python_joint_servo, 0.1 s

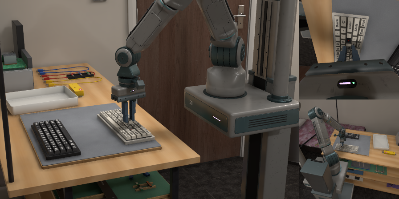R joints -45 40 -53 127 54 39 31, 453 8 71, 0 0 -100, 98 20 0, 16. Torso joints 526. Base. Camera 988 1479 646, -37 -88 -31, -92 39 0
arm.servo_j([-0.779, 0.702, -0.918, 2.222, 0.946, 0.681, 0.545])
arm.gripper.move(0.016)
torso.move(0.526)
base.move(0.000, 0.000, 0.000)

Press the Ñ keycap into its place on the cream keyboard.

arm.servo_j([-0.824, 0.732, -0.932, 2.228, 0.995, 0.688, 0.687])
arm.gripper.move(0.000)
base.move(0.000, 0.000, -0.001)
